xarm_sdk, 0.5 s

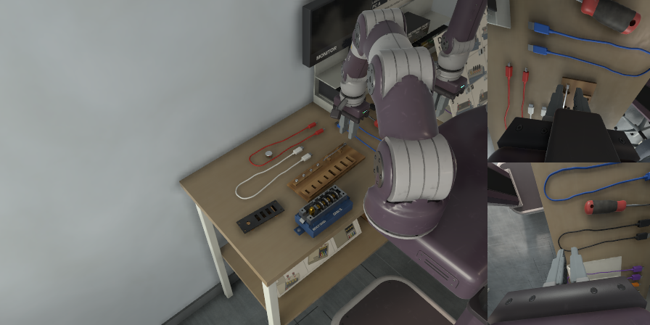R 298 -318 123, -1 1 -100, 100 0 -1, 12. L 442 -108 73, 1 0 -100, -100 -5 -1, 24. Base. Camera -156 618 940, 60 -34 -73, -59 -80 -11
right.set_servo_cartesian([298.0, -318.1, 123.4, -179.6, -0.3, 90.2])
right.set_gripper_position(111)
left.set_servo_cartesian([441.9, -107.8, 72.5, -179.6, -0.2, -87.3])
left.set_gripper_position(214)
base.move(0.0, 0.0, 0.0)

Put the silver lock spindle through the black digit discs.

right.set_servo_cartesian([298.1, -318.2, 123.4, -179.6, -0.3, 90.2])
left.set_servo_cartesian([442.5, -107.1, 39.7, -179.6, -0.2, -87.3])
